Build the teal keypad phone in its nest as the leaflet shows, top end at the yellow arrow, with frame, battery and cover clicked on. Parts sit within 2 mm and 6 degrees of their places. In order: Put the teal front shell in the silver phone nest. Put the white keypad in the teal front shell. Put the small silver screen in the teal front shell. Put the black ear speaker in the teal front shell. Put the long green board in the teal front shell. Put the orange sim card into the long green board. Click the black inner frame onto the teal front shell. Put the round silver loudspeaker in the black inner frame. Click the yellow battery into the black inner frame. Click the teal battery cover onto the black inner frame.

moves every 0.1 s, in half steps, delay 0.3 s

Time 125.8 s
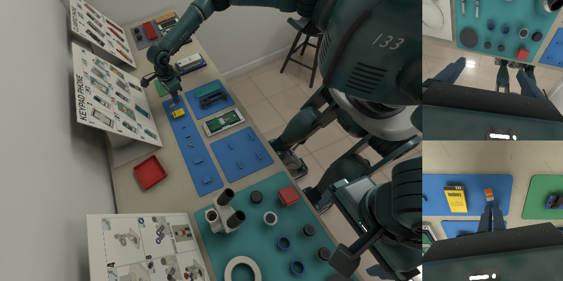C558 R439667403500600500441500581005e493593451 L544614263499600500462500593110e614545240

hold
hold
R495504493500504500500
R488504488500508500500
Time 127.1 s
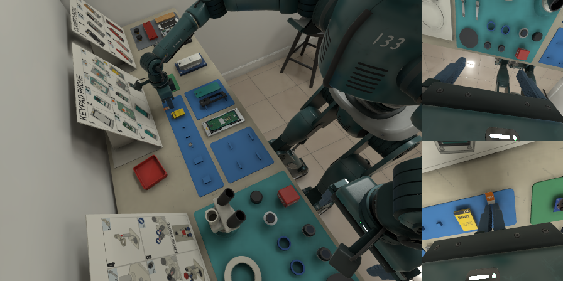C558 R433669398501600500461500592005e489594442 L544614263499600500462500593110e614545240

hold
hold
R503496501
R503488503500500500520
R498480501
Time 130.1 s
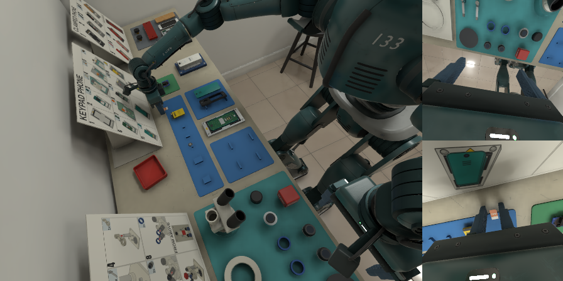C558 R423670394501600500461500592025e485596430 L544614263499600500462500593110e614545240

R500500500500500500497
hold
hold
R500500500500500500496
R500500500500500500509
R500500500500500500490
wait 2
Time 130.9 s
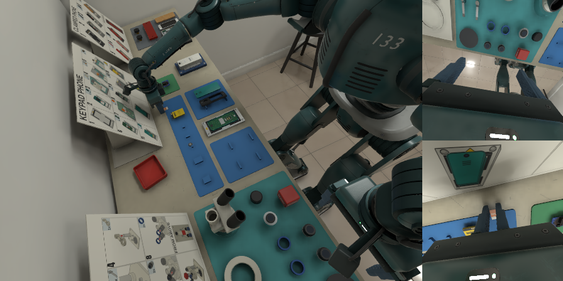C558 R423670394501600500461500592014e485596430 L544614263499600500462500593110e614545240

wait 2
R500498500
R500494500
R500488500
R502480499
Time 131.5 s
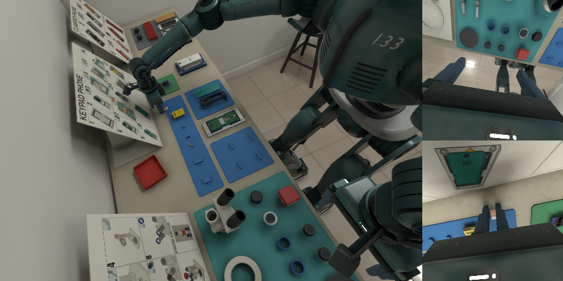C558 R423670394501600500461500592014e485596430 L544614263499600500462500593110e614545240

R511466495
R525456492
R548466485
R569486478
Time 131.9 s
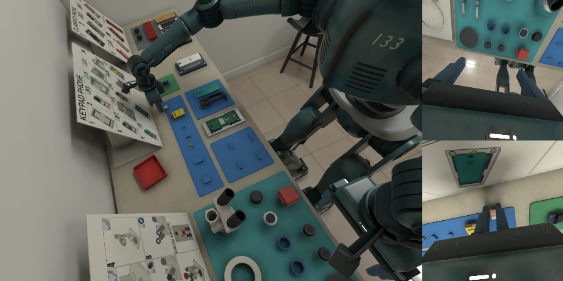C558 R423666394501600500461500592014e485595431 L544614263499600500462500593110e614545240

R580498473
R582502473
R582502473
R584502472e509490522
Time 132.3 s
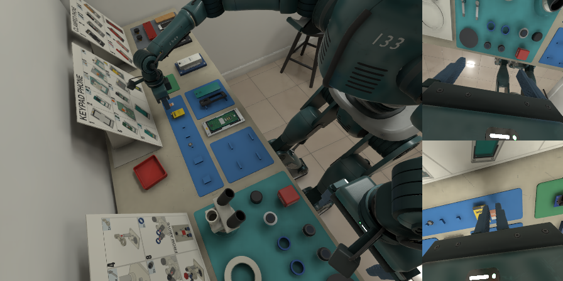C558 R434660390500600500461500592014e487591439 L544614263499600500462500593110e614545240

R584502472
R581502471
R579500472
R582502473
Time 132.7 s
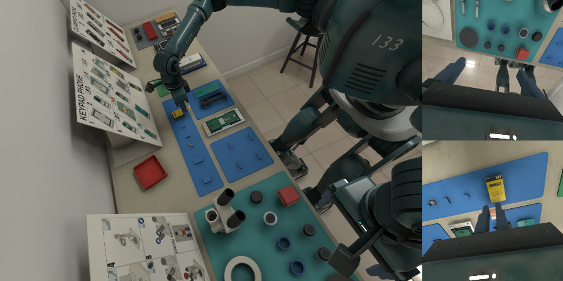C558 R452661384500600500461500592014e490589446 L544614263499600500462499593110e614546240

R582502473
R582502473
R579502472497498499500
R574504474
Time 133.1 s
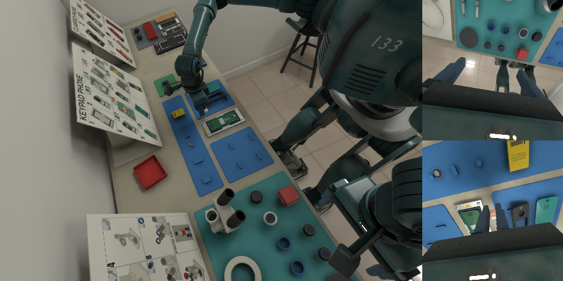C558 R469661379500600501461500592014e491589448 L544614263499600500462500593110e615546240

R557510481
R537516489
R517514493
R506506498
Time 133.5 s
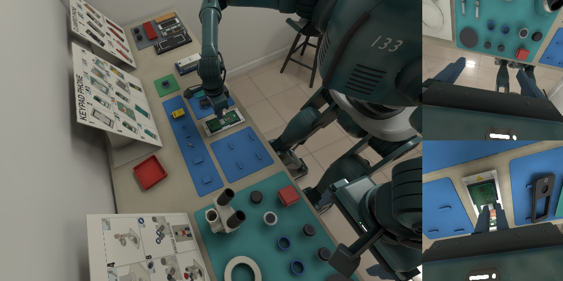C558 R485661373500600499460500592014e491590447 L544614263499600500462500593110e615546240

hold
hold
R500504500
R499508498502500499500
R499508498
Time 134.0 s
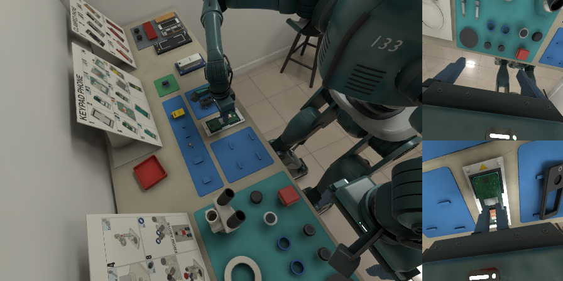C558 R489663372500600499461501592014e490592445 L544614263499600500462500593110e615546240

R498506501
hold
R500502500
hold
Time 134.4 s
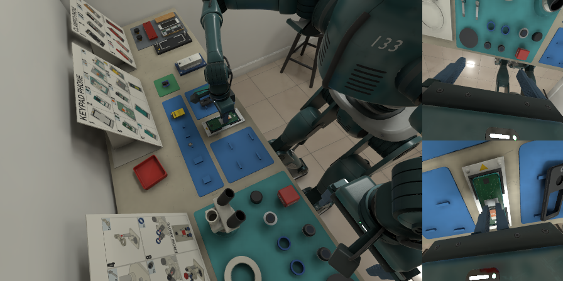C558 R489665372501600500460500592014e490592444 L544614263499600500462500593110e615546240

hold
R500500500500500500510
R500500500500500500506
hold
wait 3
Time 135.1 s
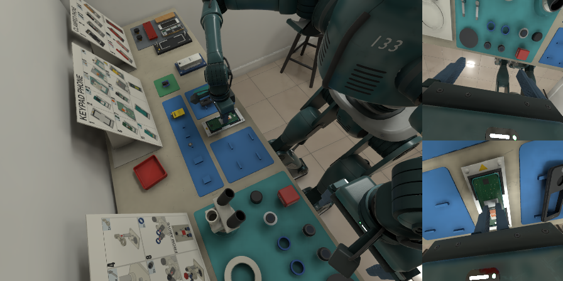C558 R489665372501600500461500592014e490593444 L544614263499600500462500593110e615546240

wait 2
R500490500
R499480503
R494472518496500500500
R487470536488500496500
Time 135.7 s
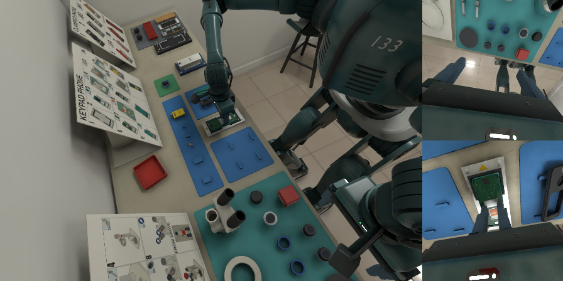C558 R489665372501600500461500592020e490593444 L544614263499600500462500593110e615546240

R477478559482500494500
R469492578479500491500
R466498585476500490500
R468500580475500491500
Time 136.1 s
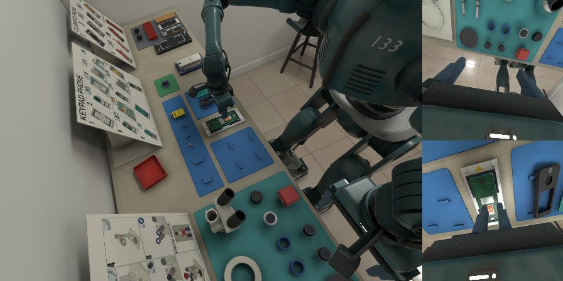C558 R487660376502600496460504592020e493590451 L544614263499600500462500593110e615546240

R476508562478500494500
R483514542484500493500
R491510521492500497500
hold
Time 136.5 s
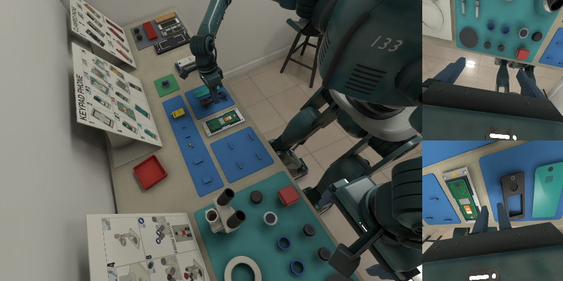C558 R481659392508597479461522590020e508590469 L544614263499600500462499593110e615546240

hold
hold
hold
R495506515506500500535
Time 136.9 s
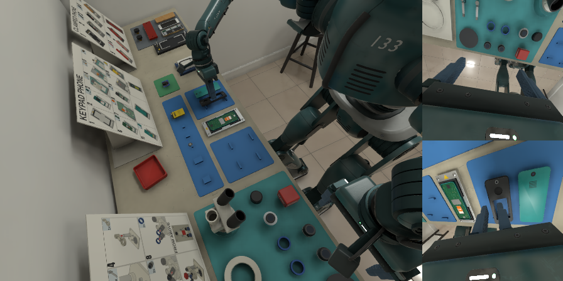C558 R478660398511595472462530587020e513590473 L544614263499600500462500593110e615546240

R490510528511500500500
R492508523
R498502510
hold
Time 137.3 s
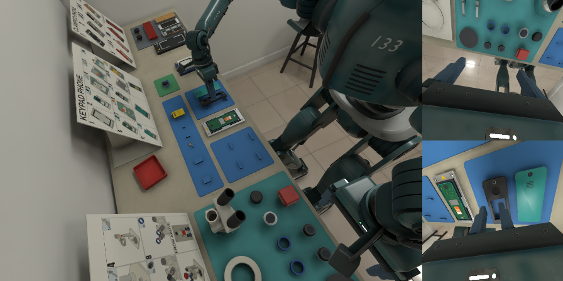C558 R478661400510596475462527588030e513590473 L544614263499600500462500593110e615546240

hold
hold
hold
R501512497
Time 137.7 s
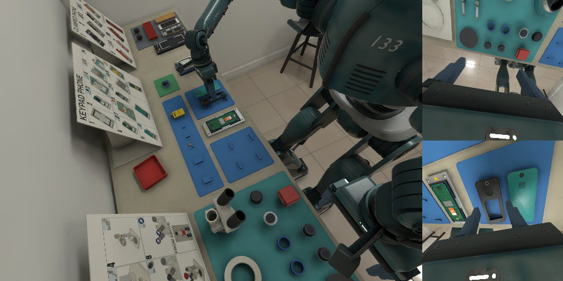C558 R477662402510597476462526589055e513590474 L544614263499600500462500593110e615546240

R502524495
R501524493
R500518496
hold
hold
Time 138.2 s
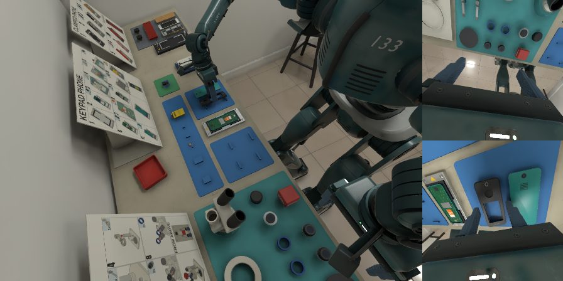C558 R477665401511597477462526589055e513591473 L544614263499600500462500593110e615546240

hold
R500504500
R500504500500500500489
hold
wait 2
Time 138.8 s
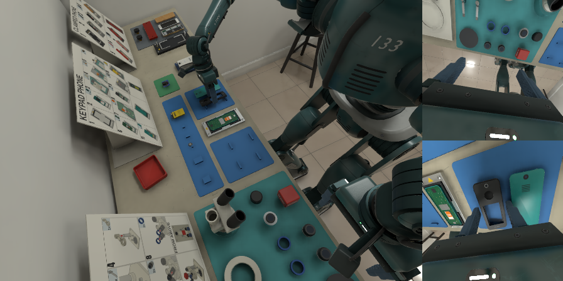C558 R477666401510597477462525589055e512591472 L544614263499600500462500593110e615546240

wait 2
R501496497
R502488495
R505474481503500503500
R512464460510500504500
R521474431518500506500e447494455
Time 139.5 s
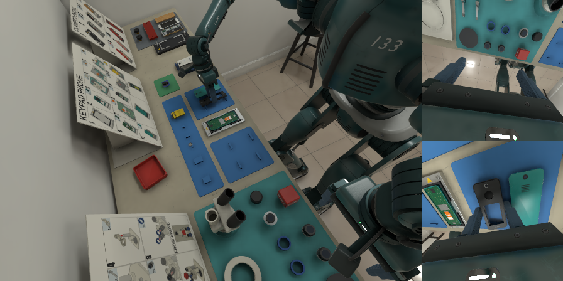C558 R477666401511597477462525589047e512591472 L544614263499600500462500593110e615546240

R527490409521500509500e423494424
R531500403524500510500
R530502410524500510500
R523508430519500509500
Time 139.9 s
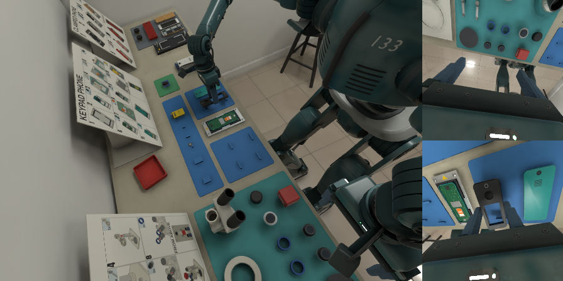C558 R480661392508598483462518590047e506590468 L544614263499600500462500593110e615546240

R515514453514500507500
R508512477
R501504493503500501500
hold
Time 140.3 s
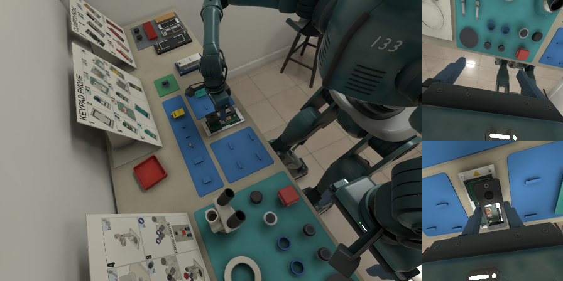C558 R486661374500600500461500592047e491591447 L544614263499600500462500593110e615546240

hold
R500504500
R500508500
R500510500
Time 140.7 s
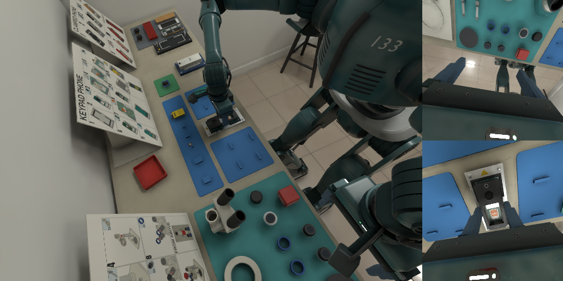C558 R487663371498600504461496592047e488591442 L544614263499600500462500593110e615546240

R500508500
hold
hold
R500502500500500500490
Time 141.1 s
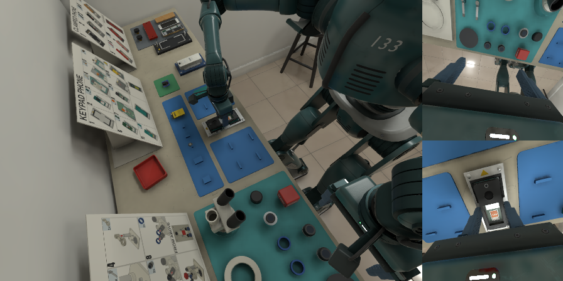C558 R487664371499600504461496592047e488592442 L544614263499600500462500593110e615546240

hold
hold
hold
hold
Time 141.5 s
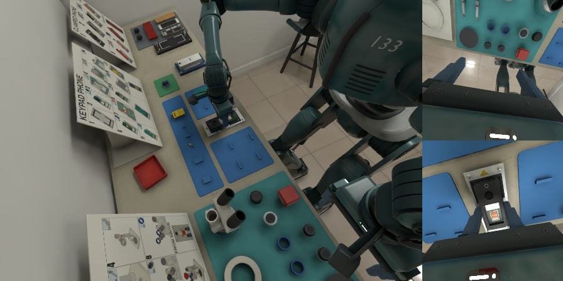C558 R487664371499600504461496592047e488592442 L544614263499600500462500593110e615546240

R500506500
R501512502
R501518502
R501522502
R501522502
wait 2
R500510500
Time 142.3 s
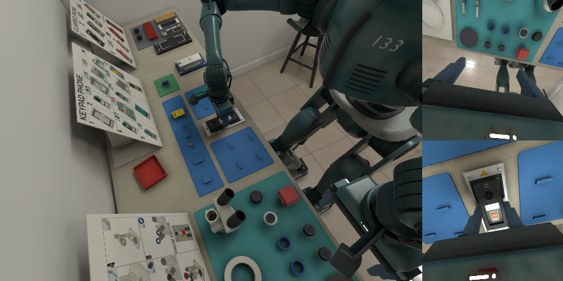C558 R487665371498600503461496592047e488592442 L544614263499600500462500593110e615546240

R500502500
R500498500
R500496500
R500496500
hold
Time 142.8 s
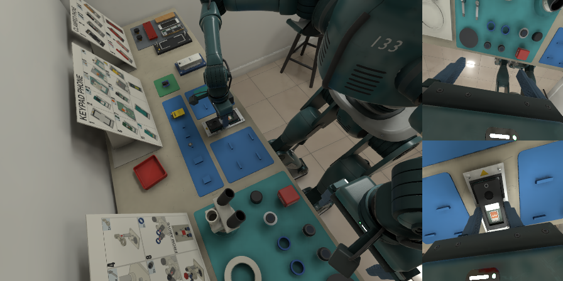C558 R487665371498600503461496592047e488593442 L544614263499600500462500593110e615546240

hold
R500502500
R500504500500500500509
R500504500
R500502500500500500510
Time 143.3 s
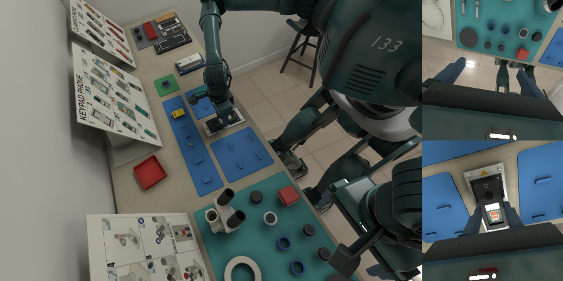C558 R487664371499600503461496592047e488592442 L544614263499600500462500593110e615546240

R500500500500500500506
hold
hold
hold
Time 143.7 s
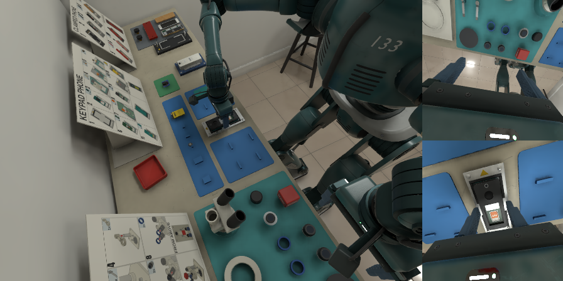C558 R487665371499600503461496592057e489593442 L544614263499600500462500593110e615546240

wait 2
R500492500
R497482499500502500500
R487478490500508500500
R475478480499518498492
R457486470499532498500
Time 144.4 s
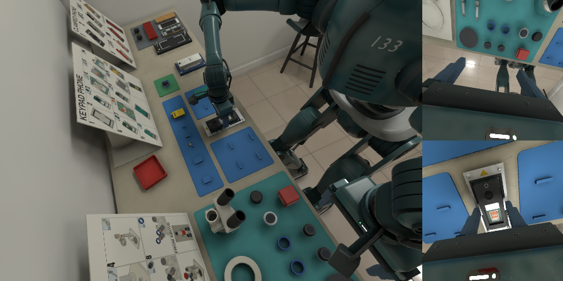C558 R487664371499600504461496592053e489592442 L544614263499600500462500593110e615546240

R443494461498546501488
R436500455498556501500
R435500453498562501494
R434500451496564502500e486502445
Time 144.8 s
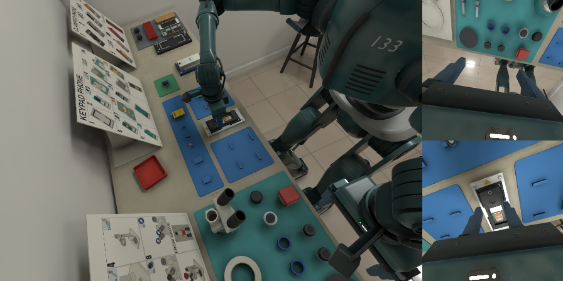C558 R481660367500600503473497596045e487591439 L544614263499600500462500593110e615546240

R435502453496562502496e488502444
R439504458496558502500e490504446
R448508463498554501500
R463516474498544501500
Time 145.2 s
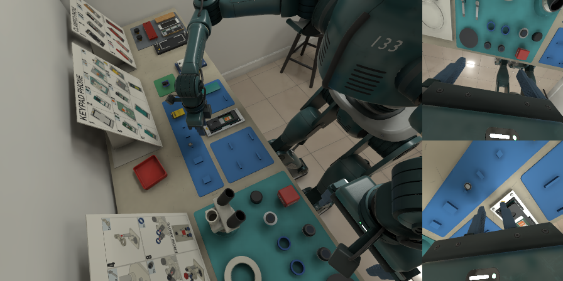C558 R468660357501600502517498598032e484592428 L544614263499600500462500593110e615546240

R481522486498532501500
R492516497499518503500
hold
hold
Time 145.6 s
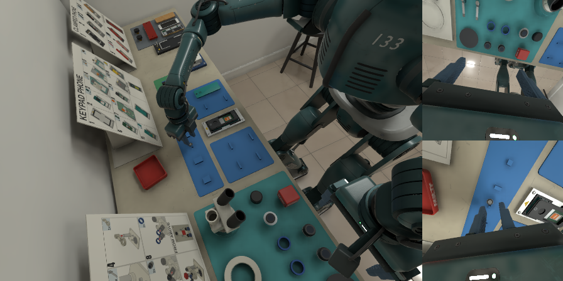C558 R457662350502600501554499584028e483594418 L544614263499600500462500593110e614545240

R500500500
R500502500
R500514500
R501524502
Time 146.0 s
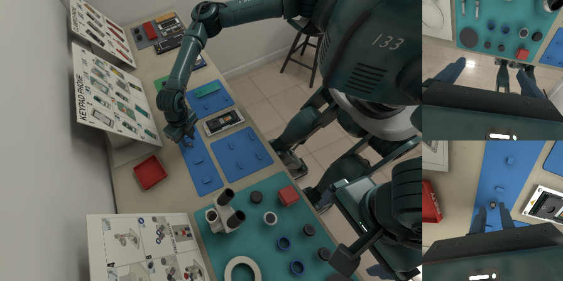C558 R456664349501600500560499580028e483595417 L544614263499600500462500593110e614545240

R501526502
R500520500
hold
R500504500
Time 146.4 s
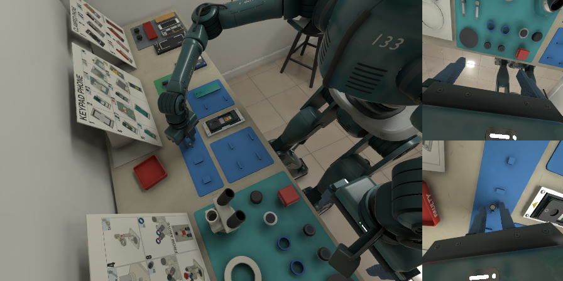C558 R456667349500600500560499580028e483596417 L544614263499600500462500593110e614545240

hold
hold
R500502500
R500500500500500500487
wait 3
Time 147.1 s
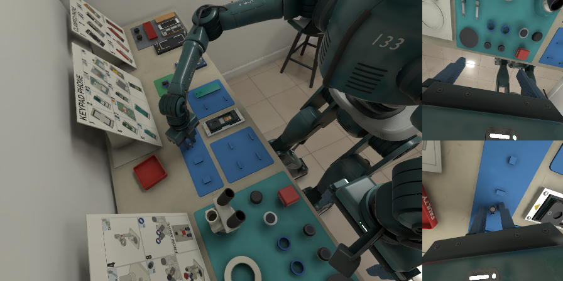C558 R456669349501600500560499580028e483597417 L544614263499600500462500593110e614545240

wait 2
R500490500
R500480500500498500500
R503468501500492500500
R509462505500482500500
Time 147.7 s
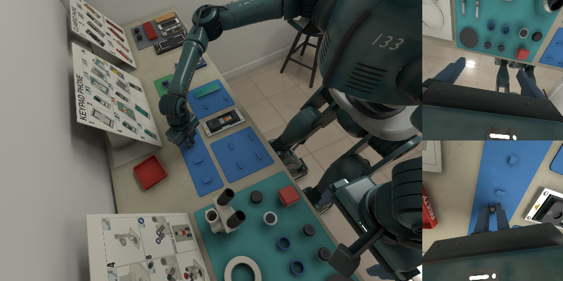C558 R456669349501600500560499580016e483597417 L544614263499600500462500593110e614545240

R522464517500466500500
R538474530500454500500
R550488542500444500500
R556496546499440498500
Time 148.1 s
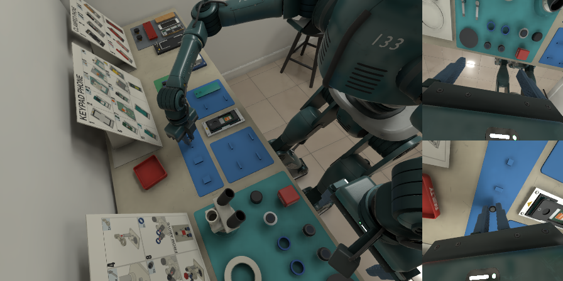C558 R457662350500600500552500585016e483594418 L544614263499600500462500593110e614545240

R558500545501438497500
R555502544502436499500
R551502540500440500500
R542504534500446500500
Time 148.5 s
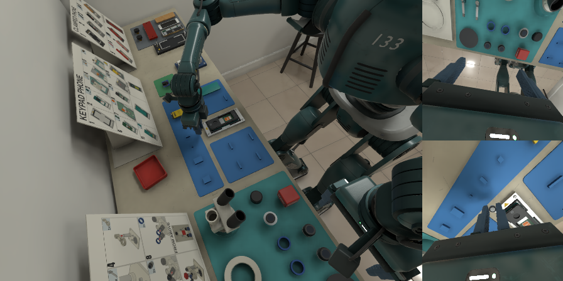C558 R468659359500600500514500599016e484592429 L544614263499600500462500593110e614545240

R530510525501456497500
R519514514501468497500
R509510505500484500500
R503502501500494500500
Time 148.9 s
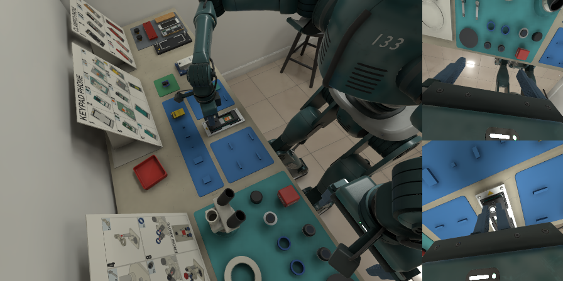C558 R478660367500600500471500596016e487591439 L544614263499600500462500593110e614545240

hold
hold
R498504501
R498510501
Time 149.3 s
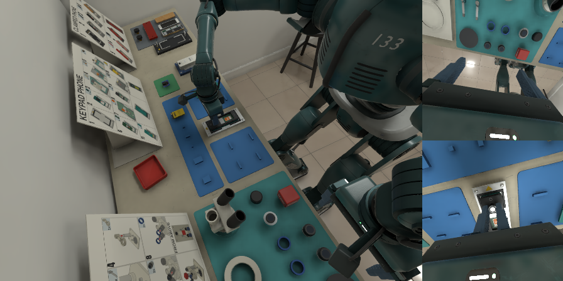C558 R480661368501600500460500592016e488592441 L544614263499600500462500593110e614545240

R500510500
R500508500
hold
R500502500
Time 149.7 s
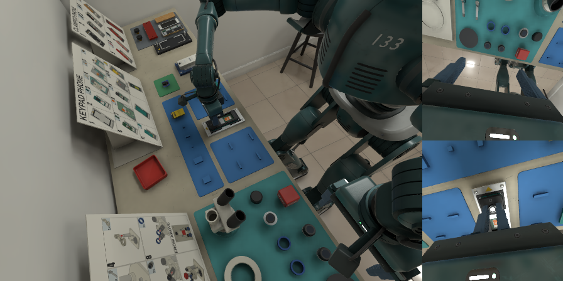C558 R479662368501600500461500592016e488592441 L544614263499600500462500593110e614545240

hold
hold
R500500500500500500506
hold
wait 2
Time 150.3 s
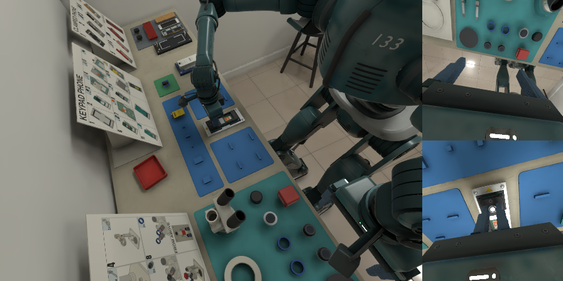C558 R479663368501600500461500592016e488593441 L544614263499600500462500593110e614545240

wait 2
R500492500
R496484502
R476482510
R451488522500500500510
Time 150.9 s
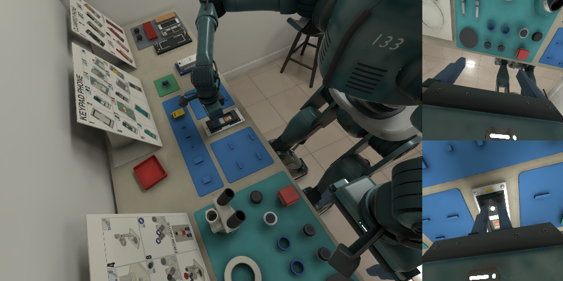C558 R479663368501600500461500592022e488593441 L544614263499600500462500593110e614545240

R429494533
R415498540500500500516e505492513
R407500543e500490506
R407500543501500502506 Le501506502
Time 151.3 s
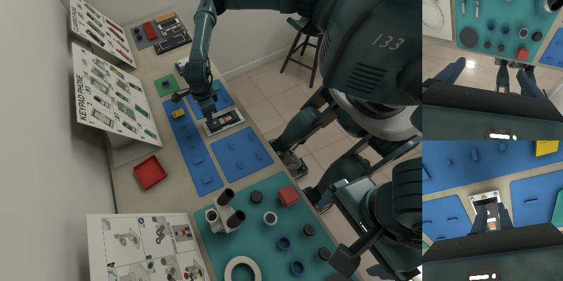C558 R472660371501600500460500592029e489591442 L544614263499600500462500593110e614545240

R411498541
R418498536
R438512528
R458514519
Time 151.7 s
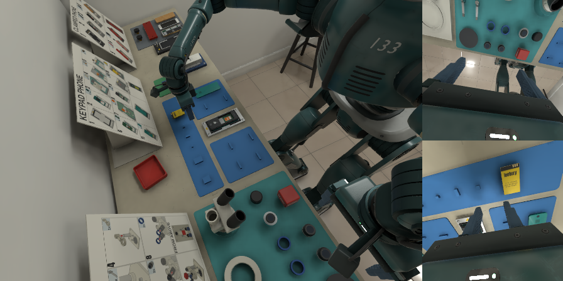C558 R453660380501600500461500592046e489590444 L544613263499600500462499593110e615547240

R480512510
hold
hold
R500500500
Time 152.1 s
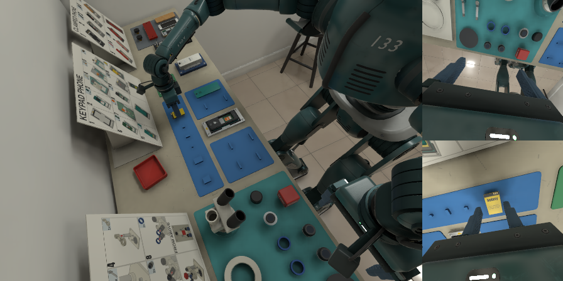C558 R441662385501600500461501592046e488590441 L544614263499600500462500593110e615546240

R500502500500502500500
R500510500
R503520501
R503522501
R500516500
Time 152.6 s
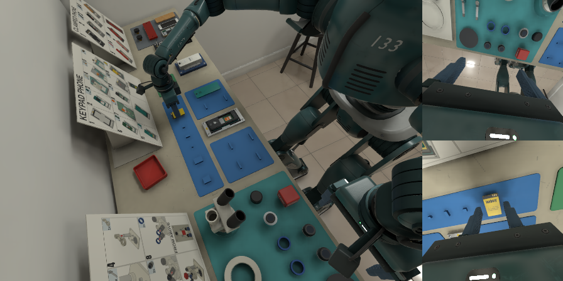C558 R441662386501600500461500592046e488591441 L544614263499600500462500593110e615546240

R500510500
hold
hold
R500498500500500500485
